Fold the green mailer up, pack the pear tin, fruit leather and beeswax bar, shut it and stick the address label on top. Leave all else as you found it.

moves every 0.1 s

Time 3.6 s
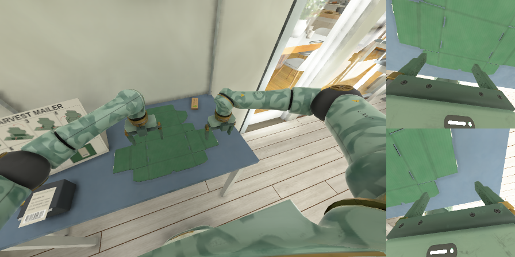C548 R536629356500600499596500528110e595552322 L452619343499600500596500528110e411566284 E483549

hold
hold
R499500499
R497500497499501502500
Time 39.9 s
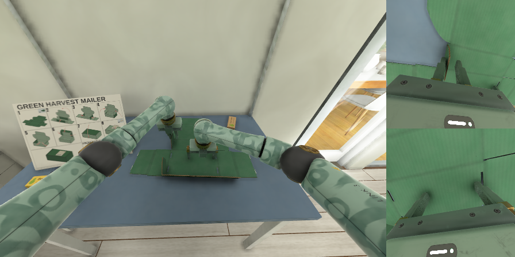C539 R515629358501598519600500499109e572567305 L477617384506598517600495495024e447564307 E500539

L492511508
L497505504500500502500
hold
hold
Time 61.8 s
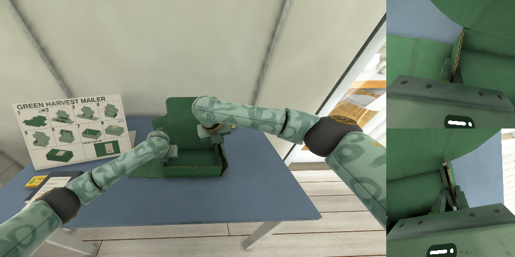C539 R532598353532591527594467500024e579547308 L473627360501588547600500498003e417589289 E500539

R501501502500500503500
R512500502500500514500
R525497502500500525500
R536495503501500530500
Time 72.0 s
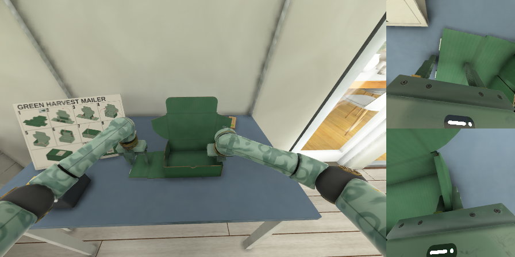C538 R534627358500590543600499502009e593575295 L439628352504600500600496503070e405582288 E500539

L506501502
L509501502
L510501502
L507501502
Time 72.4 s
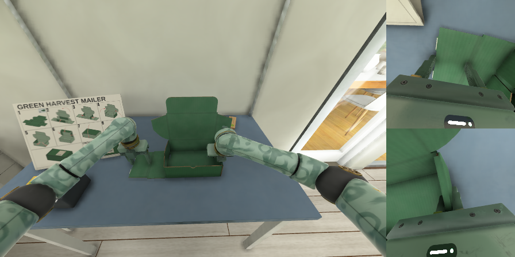C538 R534627358500590543600499502009e594575295 L441628352504600500600496503071e406582288 E500539

hold
hold
L507494502500500497500
L508486502500500496500
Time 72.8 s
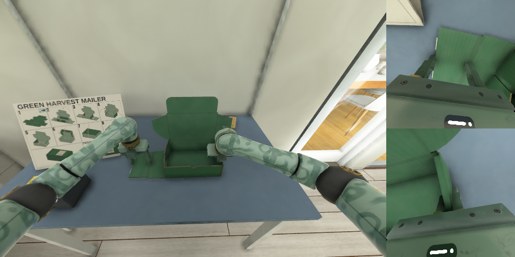C538 R534627358500590543600499502009e594575295 L441628352504600500600496503071e406581288 E500539

L510482502500501496500
L513482501500501496500
L515483501e504496505
L517484502
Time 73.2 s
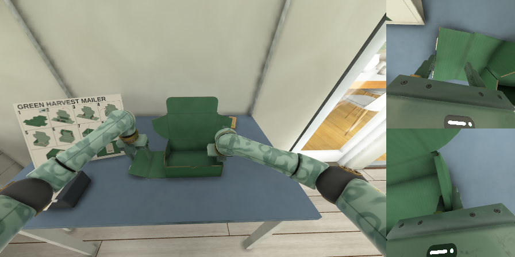C538 R534627358500590543600499502009e594575295 L443620352506600501600494503071e405578290 E500539

L519486502
L520489502
L516495501
hold
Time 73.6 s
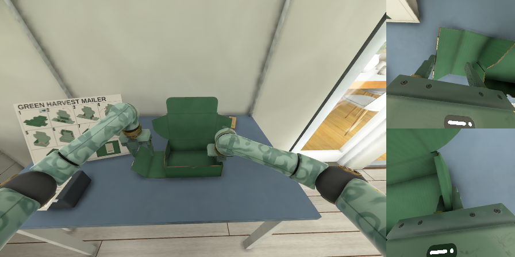C538 R534627358500590543600499502009e594575295 L447614352506600501600494503071e406575293 E500539

hold
hold
L514500502499500496500
L519496503500500494497
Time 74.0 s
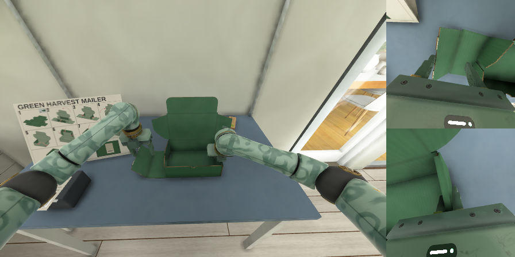C538 R534627358500590543600499502009e594575295 L449613352506600501600494504071e407575294 E500539

L515501503505500492500
L505510503512499490468
L497517504518498490500
L496524503519497491478
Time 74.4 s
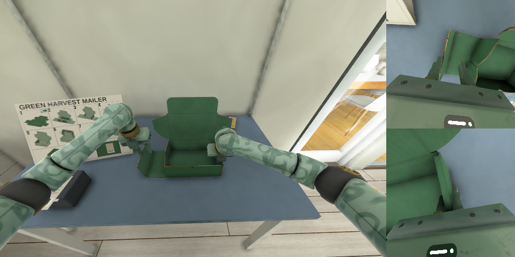C538 R534627359501590543600499501009e593576296 L449610354514598517599485504039e402579289 E500539

L499524503513498494500
L500511505506499496482
hold
L500500502500500499500
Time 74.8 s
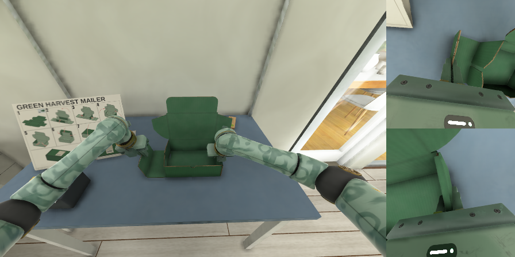C538 R534627358500590543600499501009e593575295 L449616353519594528598479503002e400585281 E500539

hold
hold
hold
L499502501
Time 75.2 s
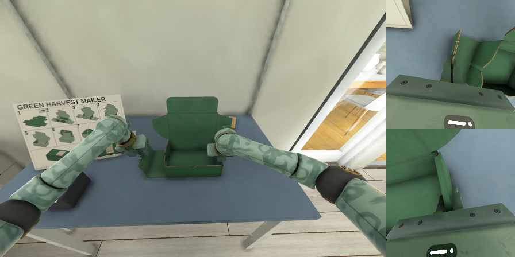C538 R534627358501590543600499501009e593575295 L449616353520594528598479502002e400585280 E500539

L500501501500499502500
L503493502500499506500
L507484502500499509500
L511479503500500511500e512488520
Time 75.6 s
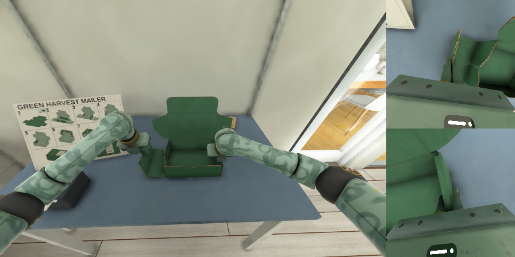C538 R534627358500590543600499502009e593575295 L451611353511596527599488503002e401583284 E500539

L514480503500500511500
L516481503500500510500
L518482503500500509500
L520484503501500510500
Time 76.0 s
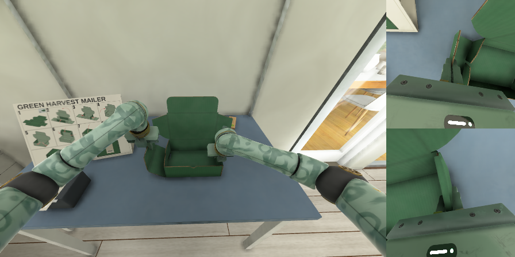C538 R534627358501590543600499501009e594575295 L457603353495596526600505503002e407576293 E500539

L522486503501500510500
L523489503501500509500
L524491503501500509500
L526493504501500509500
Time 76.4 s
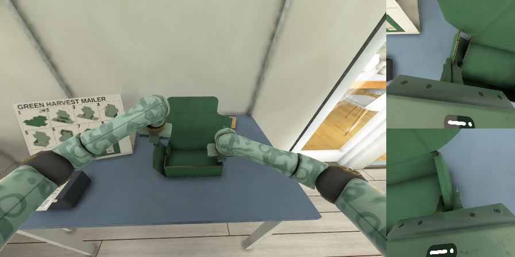C538 R534627358501590543600499501009e594575295 L465598354479594526598521503002e417567302 E500539

L526496504501500508500e525479515
L525499503501500508500e525478514
L524501503501500507500e524480511
L516502503501500504500e515489506
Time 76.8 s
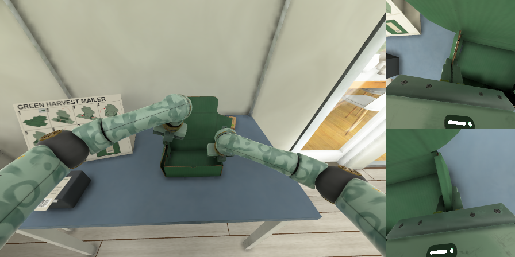C538 R534627358501590543600499501009e593575295 L475596354467591525594534503002e428556308 E500539

L507503503
hold
hold
hold
L501503503501500499522
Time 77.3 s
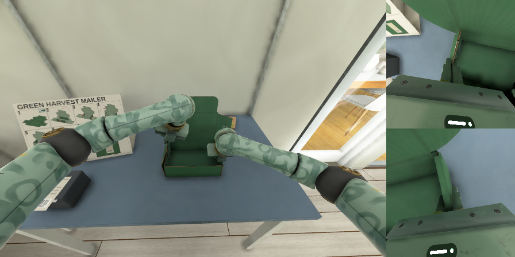C538 R534627358501590543600499501009e593575295 L475596354466591525594534503002e430555309 E500539

hold
L501503502
hold
L498501501500500497500
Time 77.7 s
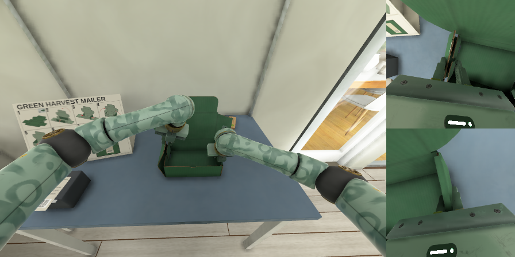C538 R534627358501590543600499501009e594575295 L475596354467591526594533503024e429556308 E500539

L488500502501500486500
L475498502502500474500
L464496502502500470500
L460496502503500471503
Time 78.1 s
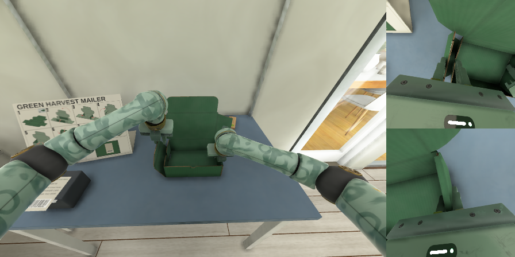C538 R534627358501590543600499501009e594575295 L467595354496596528600504503024e412564300 E500539

L459497502503500475500
L457499502502499478500e458519459
L457500502502499479500e464516460
L459503501502499479500e469514460
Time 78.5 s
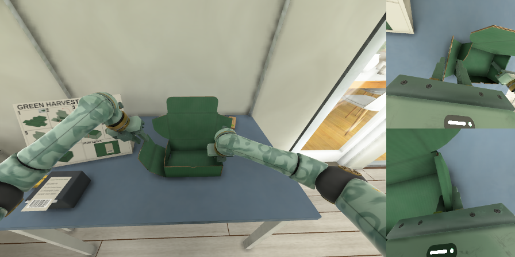C538 R534627358501590543600499501009e593575295 L449594354528590532595469503027e393572284 E500539

L467514502502500481500
L477527502502500483507
L490537503501499487500
L501538503501499491508
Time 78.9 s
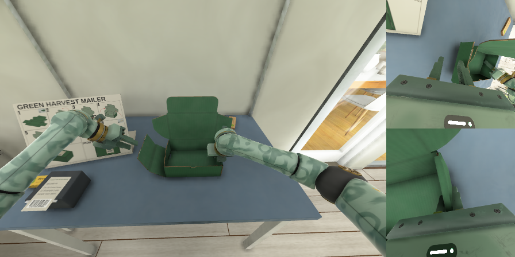C538 R534627358501590543600499501009e594575295 L438603355549580535585447502034e387580271 E500539

L516525503501499495500
L527508502500499498510
L532496502
L532491503500500500514
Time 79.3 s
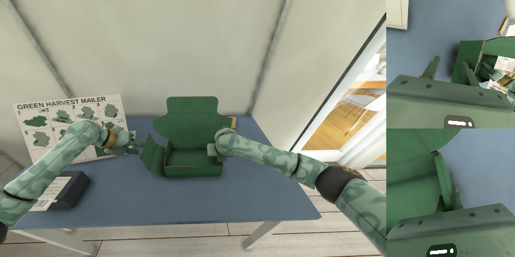C538 R534627358501590543600499501009e593575295 L447608355553577536582443503052e391584271 E500539

L532492503
L532493503500500500509e516504514
L532497502e518506513
L532499502500500500504
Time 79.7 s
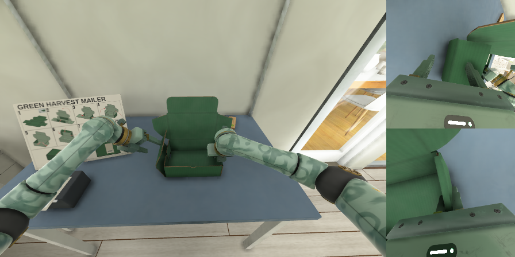C538 R534627358501590543600499501009e593575295 L459605356553577536582443503075e397586277 E500539

L531502502499500501500
L529503503
L527505503500501502500
L524505502500501503500
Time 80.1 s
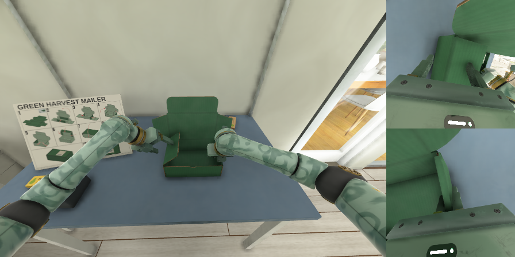C538 R534627358501590543600499501009e593575295 L472606356551578536583444503079e404587282 E500539

L516504502500500502500
hold
hold
hold
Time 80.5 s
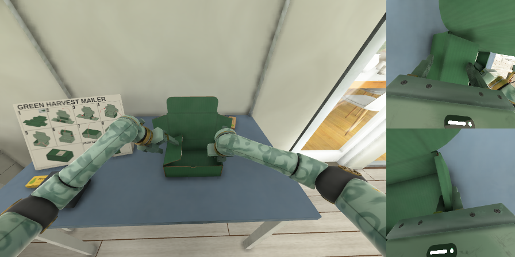C538 R534627358501590543600499501009e593575295 L477606356550579536584446503079e407588284 E500539

hold
hold
L500502502
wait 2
L505510504499501507500
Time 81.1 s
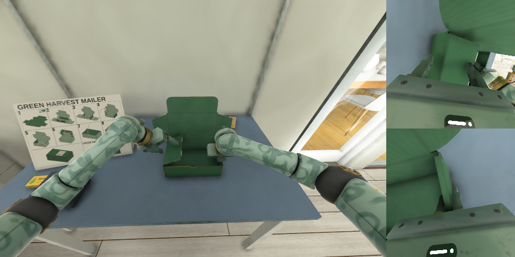C538 R534627358501590543600499501009e593575295 L477606356550579536584446502079e407588284 E500539

L509519506499502514492
L508523506499502519500
L502523503500501520488
L498522502500500521500
